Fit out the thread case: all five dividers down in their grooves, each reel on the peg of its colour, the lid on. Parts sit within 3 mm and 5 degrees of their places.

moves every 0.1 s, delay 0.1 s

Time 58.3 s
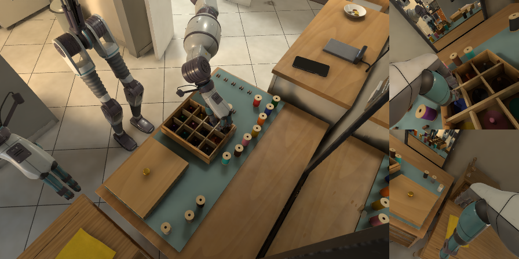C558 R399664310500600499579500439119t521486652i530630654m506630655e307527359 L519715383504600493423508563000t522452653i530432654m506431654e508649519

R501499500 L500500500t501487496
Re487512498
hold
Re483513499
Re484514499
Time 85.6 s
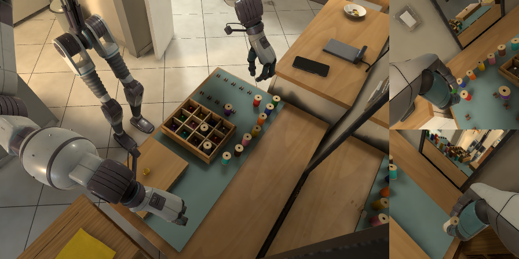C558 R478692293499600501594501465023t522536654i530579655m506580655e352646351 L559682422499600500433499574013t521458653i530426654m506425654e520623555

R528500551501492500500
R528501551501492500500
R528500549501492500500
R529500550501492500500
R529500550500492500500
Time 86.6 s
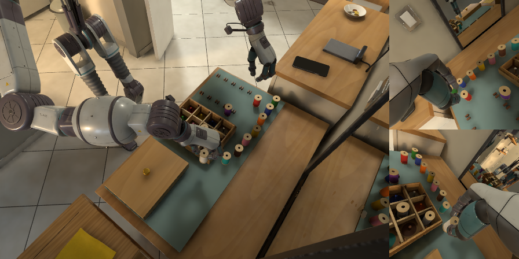C558 R506693344498600501600502493023t522536654i530579655m506580655e370654359 L559682422499600500433499574013t521458653i530426654m506425654e520623555

R528500550501491500500
R528499549501492500500
R527500549500493500500
R526501547500494500500
R520502535500495500500
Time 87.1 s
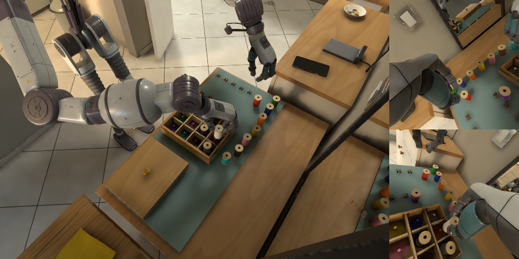C558 R520692369498600501600502507023t522536654i530579655m506580655e383657366 L559682422499600500433499574013t521458653i530426654m506425654e520623555

R513504523
R506503510500499499500
hold
hold
hold
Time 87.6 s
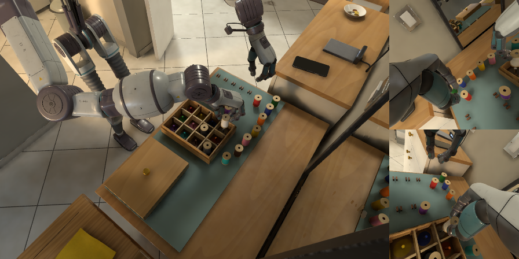C558 R526694380499600500599501512023t522536654i530579655m506580655e390658370 L559682422499600500433499574013t521458653i530426654m506425654e520623555

R500504501
R500509501501500500500e498501500
R499514501
R499515500
R499515500
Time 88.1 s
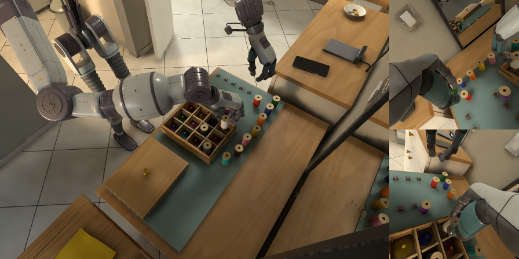C558 R526696380499600501599501512023t522536654i530579655m506580655e389658370 L559682422499600500433499574013t521458653i530426654m506425654e520623555

R500514500
R500514500
R500517501
R500516500
R500514500
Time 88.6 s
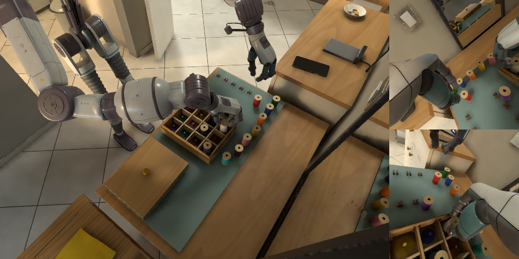C558 R526703380499600501599501512023t522536654i530579655m506580655e388661372 L559682422499600500433499574013t521458653i530426654m506425654e520623555

hold
R500503501
hold
hold
Rt499501500i500500499m500499500
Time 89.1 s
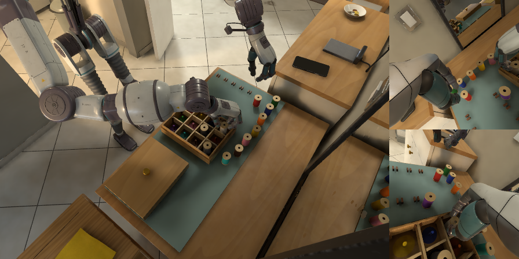C558 R526708381499600501599501512023t522536654i530579655m506580655e388662373 L559682422499600500433499574013t521458653i530426654m506425654e520623555

R500499500t499500500i500500499m500499500
Rt500500499i500500501m500500499
R500498500t500500499i500501501m500501500
hold
R500497500t500499500i500501499m500501500
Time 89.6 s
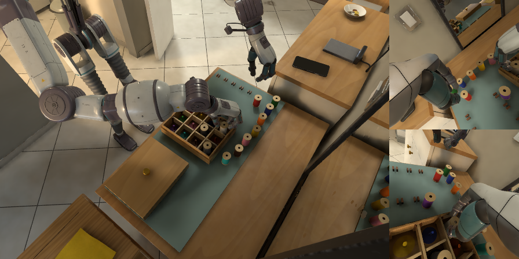C558 R526708381499600501599501512026t522534653i530580656m506581655e388662373 L559682422499600500433499574013t521458653i530426654m506425654e520623555

R500492500t500497501i500503500m500503500
R500486499t500493500i500507499m500507499
R500485498t500492500i500508500m500508500
R500488494500501500500t500495500m500505500
R500493481500504500500t500498500
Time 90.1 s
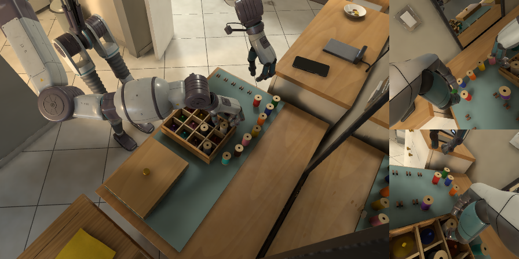C558 R526702380499600501599501512040t522527653i530588655m506589655e388661372 L559682422499600500433499574013t521458653i530426654m506425654e520623555

R501497466499508500500
R501500454499510500500
R501501449500511500500
R500501447500511501500
R500501451499510501500
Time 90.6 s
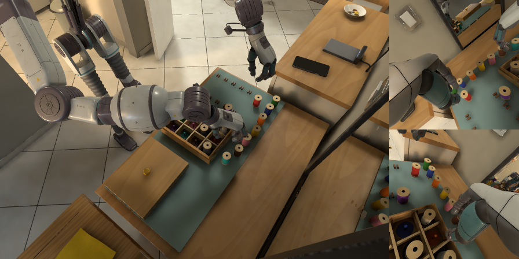C558 R526701360499600501600501497042t522527653i530589655m506589655e388658369 L559682422499600500433499574013t521458653i530426654m506425654e520623555

R500504463499508500500e502492495
R500508477499505500500
R500508490
R501502497499501499500
hold
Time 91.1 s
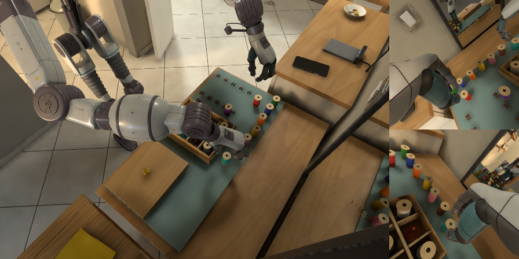C558 R526704347498600501599502487042t522527653i530589655m506589655e390655368 L559682422499600500433499574013t521458653i530426654m506425654e520623555

hold
R500509501
R500517501
R500519502
R500512500
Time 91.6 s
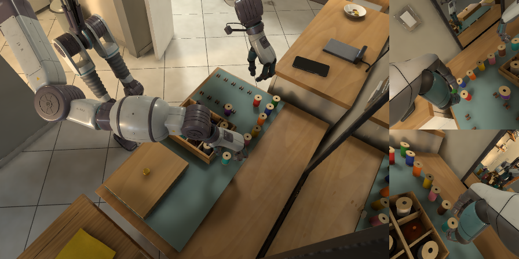C558 R527708347499600501599501486042t522527653i530589655m506589655e390656369 L559682422499600500433499574013t521458653i530426654m506425654e520623555

R500505500
hold
hold
hold
Rt501508500i500495500m500495500
Ri500496500m500496500
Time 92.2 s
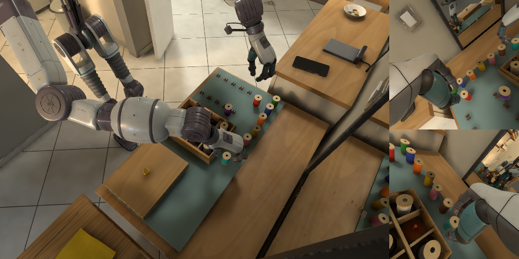C558 R527710347499600500599501486042t522527653i530589655m506589655e390657370 L559682422499600500433499574013t521458653i530426654m506425654e520623555

Rt501509500i500496500m500496500
Ri500495500m500495500
Ri500495500m500495500
Ri500495500m500495500
Ri500495499m500495499
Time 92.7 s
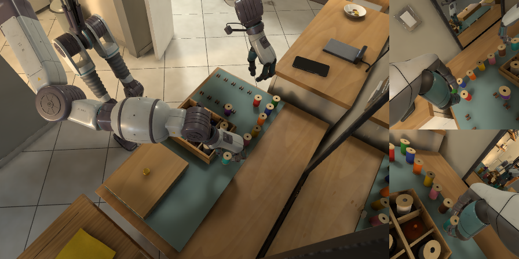C558 R527710347499600500599501486026t523536654i530582655m506582655e390657370 L559682422499600500433499574013t521458653i530426654m506425654e520623555

Rt499502499i500494499m500494499
Ri501494498m500493498
hold
Rt499506499i501498499m500496498
Rt499510498i500501500m501499498
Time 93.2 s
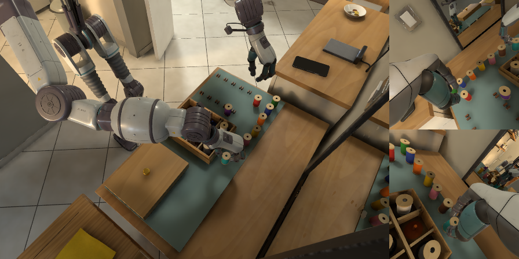C558 R527710347499600500599501486023t522533654i531576654m506577655e390657370 L559682422499600500433499574013t521458653i530426654m506425654e520623555

R500499500
R500493500
R500484500
R500471500
R499463500
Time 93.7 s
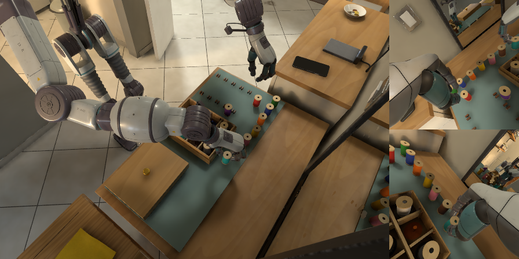C558 R527707347499600500599501486023t522536653i531579654m506580654e389656369 L559682422499600500433499574013t521458653i530426654m506425654e520623555

R496464503
R490472507500499501500
R477485516500496501500
R465494523501494500500e464507488
R456500529501492500500
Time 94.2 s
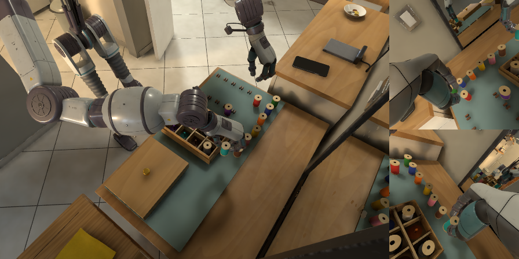C558 R522692350499600500599501488023t522536653i531579654m506580654e385653365 L559682422499600500433499574013t521458653i530426654m506425654e520623555

R454500531501491500500
R454500532501491501500
R454501532501491501500
R455501532501491501500
R457501530501492501500
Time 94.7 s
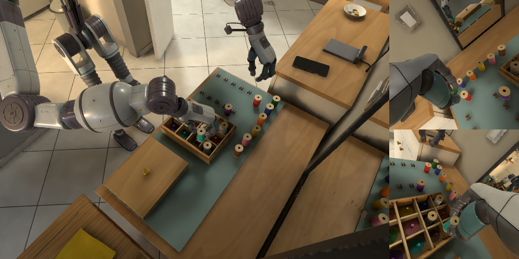C558 R500692365499600499600501503023t522536653i531579654m506580654e363658360 L559682422499600500433499574013t521458653i530426654m506425654e520623555

R467503522501494501500
R479505514
R491504506502498501500
hold
hold
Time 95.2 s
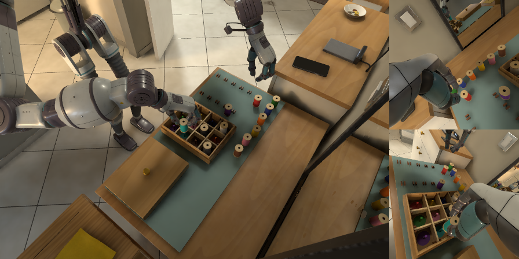C558 R485693375499600500599501512023t522536653i531579654m506580654e349659359 L558682422499600500433500574013t521458653i530426654m506425654e520623555

hold
R499506501501500499500
R499511501502500498500
R499515501
R500514500
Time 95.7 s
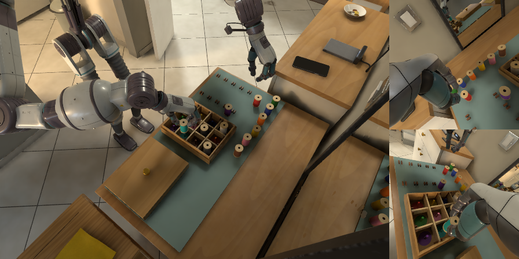C558 R485696375500600502599500512023t522536653i531579654m506580654e348660360 L559682422499600500433499574013t521458653i530426654m506425654e520623555

R500515501
R500514500
R500515500500500499500
R500516500
R500517501
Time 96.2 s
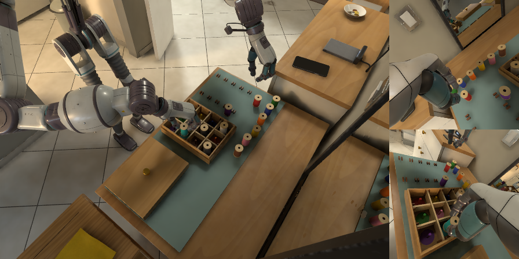C558 R485703375501600502599499512023t522536653i531579654m506580654e347663361 L559682422499600500433499574013t521458653i530426654m506425654e521623555

R500513500
R500508500
R500503500
hold
hold
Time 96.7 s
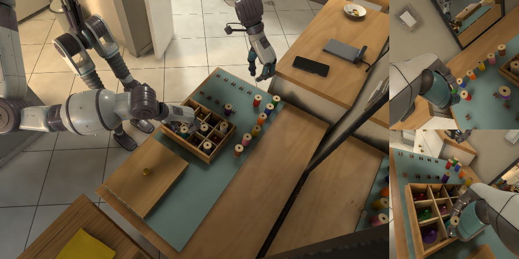C558 R485708376501600502599499512023t522536653i531579654m506580654e346665363 L559682422499600500433499574013t521458653i530426654m506425654e521623555

Rt499501500i499500500m500499500 L508504498500501500500t500504500i500496500m500496500
R500499500t500499500i500499500m500499500 L517510495500502500500t500507500i500493500m500493500
Ri500501500m500501500 L531521491500503500500t500510500i500490500m500490500
R501499499 L540531488500504500500t500511500i500489500m500489500
R500499499t500500499i500502500m500502500 L545538488499504500500i500492500e499510471
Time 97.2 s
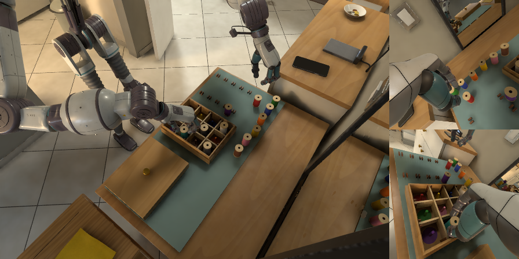C558 R485708376501600502599499512025t521534654i531579654m506581654e346665363 L563684420499600500435499576022t521463653i530421654m506420654e521625552

R500497500t500499500i500502500 L544538488499504500500t500505500e498509469
R500491500t500494500i500505500m500505500 L536531491499503499500
R500484500t500492500i500508500m500507500 L524524493
R500471498500501500500t500494500e503487491 L512514497499501498500
R500461495500502500500i499504500m500503500
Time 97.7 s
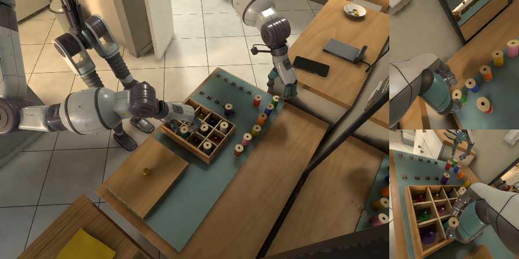C558 R485705375501600502599499512036t521530653i531585654m506587654e347664362 L584703414498600500440499580041t521473653i530411654m506411654e520630537

R499457484500506501500
R497461471500511501500
R497468460500513501500
R497474453499514501500
R496486448499515501500
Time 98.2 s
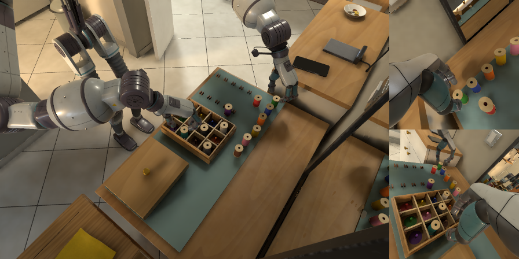C558 R485687367501600502600499501042t521527653i530589654m506589654e347655356 L585704414499600499440500580042t521473653i530411654m506411654e519630537

R496494446499516501500
R496500446499516501500
R497500445499516501500
R497501445499516501500
R497501449499516501500
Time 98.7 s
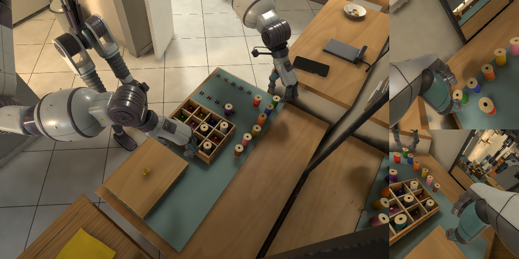C558 R483682338499600502596501472042t521527653i530589654m506589654e347651354 L585704414500600499440500580042t521473653i530411654m506411654e519630537

R498500462498513500500
R499500477498509500500
R499501490499505500500
hold
hold
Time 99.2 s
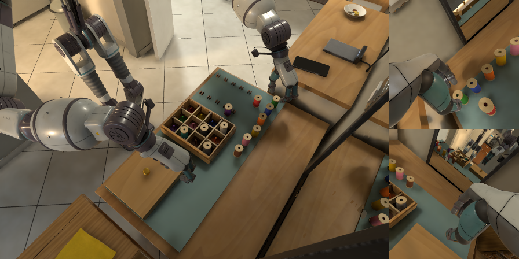C558 R481682321499600501589502453042t521527653i530589654m506589654e349650353 L585704414500600499440500580042t521473653i530411654m506411654e519630537

hold
L500509499
L500517499501500500500
L500519500
L501512500
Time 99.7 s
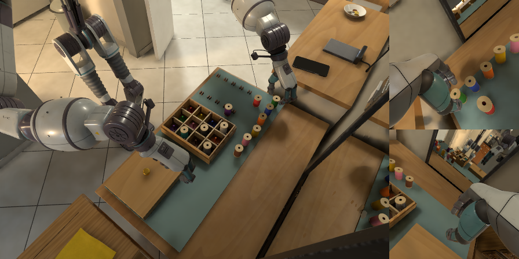C558 R481682321499600501588501453042t521527653i530589654m506589654e348650353 L585708414499600500440499580042t521473653i530411654m506411654e518632535

L501505500
hold
R500500500
hold
L500501500t501493501i500504501m499504501
hold
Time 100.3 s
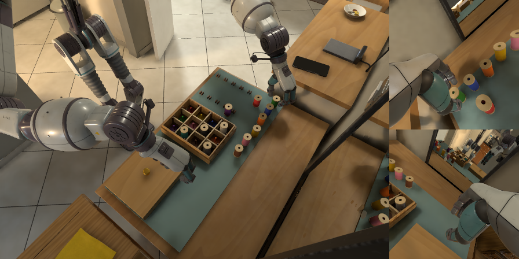C558 R481682321499600501588501453042t521527653i530589654m506589654e348650353 L585710414500600500440499580042t521473653i530411654m506411654e518633535

Lt501492500m500504501
Li500506500m500505500
Lt501497499i500506499m500505499
Lm500505499
Lt500498500i500503499m500504499
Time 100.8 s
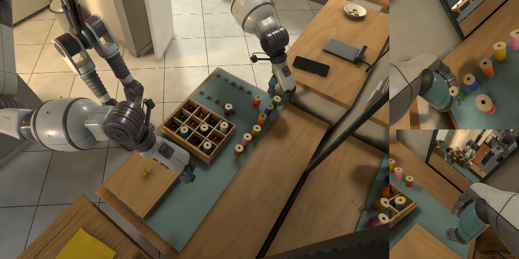C558 R481682321499600501588501453042t521527653i530589654m506589654e348650353 L585711414500600500440499580026t522465653i530419655m505418655e518633535

Lt500496499i500503499m501505499
Lt500494499i500504499m501505499
Lt500492499i500504500m501505500
Lt500491499i500504500
Lt500490498m500504499
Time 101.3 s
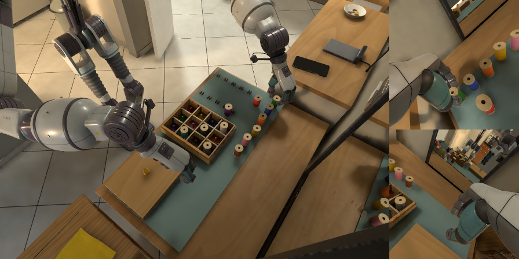C558 R481682321499600501588501453042t521527653i530589654m506589654e348650353 L585711414500600500440499580023t523465654i530421655m506421655e518633535

Lt499490498
L500499500
L500492500
L500482500
L500467500
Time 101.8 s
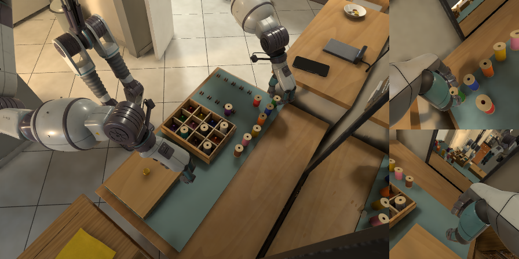C558 R481682321499600501588501453042t521527653i530589654m506589654e348650353 L585710414499600500440499580023t522464654i530421655m506420656e518633535

L498459500e507481508
L492462499500501501500e507482509
L481474496500502501500
L464489493500505501500
L451495490500507500500
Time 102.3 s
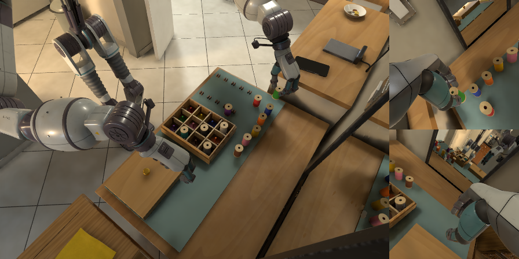C558 R481682321499600501588501453042t521527653i530589654m506589654e348650353 L581693414499600500441500581023t522464654i530421655m506420656e521626539

L443498489500508500500
L441501490500509501500e499502508
L441501489500509501500
L441500489500509501500
L441501488500509501500
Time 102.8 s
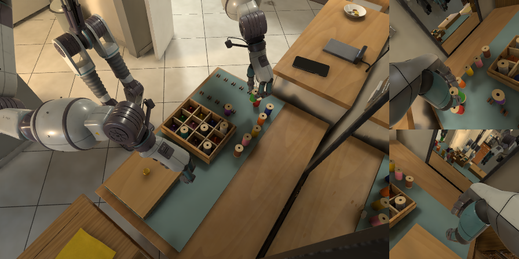C558 R481682321499600501588501453042t521527653i530589654m506589654e348650353 L554692408500600500453500588023t522464654i530421655m506420656e520627544

L441501489500510501500
L441500489500510501500e499504494
L441501489501509501500e499504492
L441500488501509501500e498505489
L441500489500509501500e497507488
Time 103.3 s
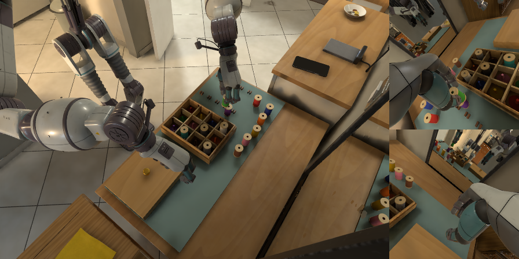C558 R481682321499600501588501453042t521527653i530589654m506589654e349650353 L524692403500600500468500595023t522464654i530421655m506420656e519630543

L441500489500510501500e497507487
L441501489500510500500e497508484
L442500489500509500500e496508481
L445500489500508501500e496509481
L457503492500505501500e496508484
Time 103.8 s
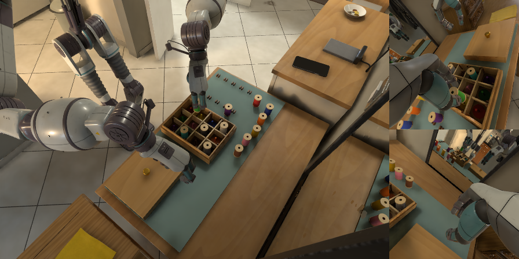C558 R481682321499600501588501453042t521527653i530589654m506589654e349650353 L494692397500600500483500599023t522464654i530421655m506420656e518634536

L472506495500503501500e496508489
L488504498
hold
hold
hold
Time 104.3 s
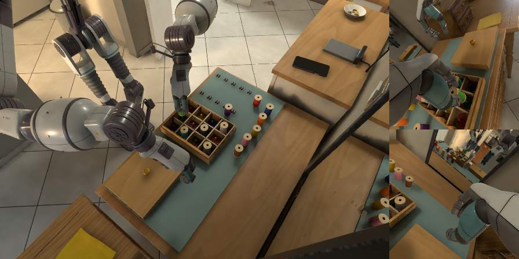C558 R481682321499600501588501453042t521527653i530589654m506589654e349650353 L481694395499600500489500599023t522464654i530421655m506420656e516637531

L499504501499500498500
L498508502498500496500
L498513502
L499514501
L500515500
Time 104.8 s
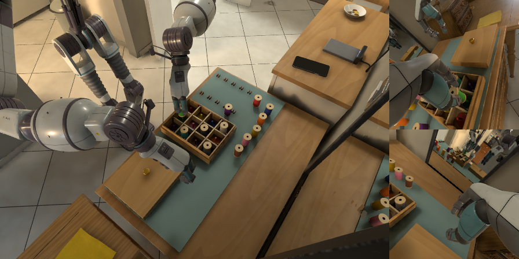C558 R481682321499600501588501453042t521527653i530589654m506589654e348650353 L481696395502600498489502599023t522464654i530421655m506420656e515639532

L500514500
L500514500500500499500
L500516500
L500517500
L500514500
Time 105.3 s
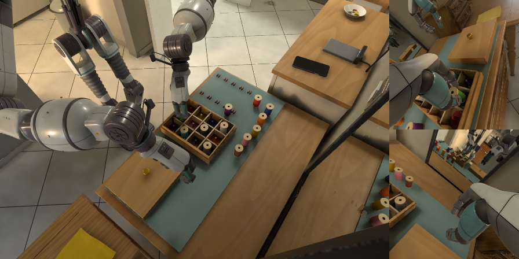C558 R481682321499600501588501453042t521527653i530589654m506589654e348650353 L481704395503600498489502599023t522464654i530421655m506420656e513643532

L500508500
hold
hold
hold
Lt499500499i500500499m500501499
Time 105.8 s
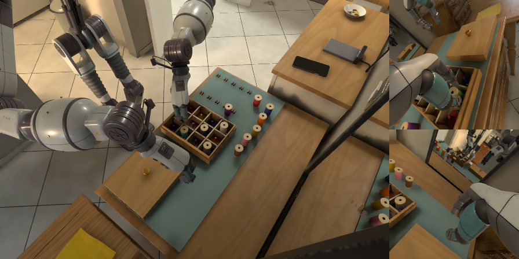C558 R481682321499600501588501453042t521527653i530589654m506589654e349650353 L481708395503600498489502599023t522464654i530421655m506420656e512645532

L500499500t499500500i500500499
Lt500499500i500499500m500499500
L500498500t500499500
Lt501500500i500499501
L500497500t500501500i500499500m500499500
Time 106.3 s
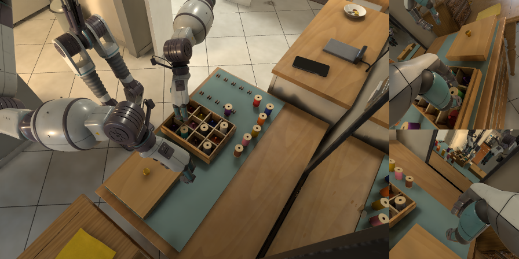C558 R481682321499600501588501453042t521527653i530589654m506589654e348650353 L481707395503600498489502599026t522465654i530420655m506418656e512645532

L500492500t500503500i500497500m500497500e504493499
L501485500t500506499i500494499m500494499
L503484500t500508499i500492499m500493499
L507488501500499501500
L523494502500497501500i500497500
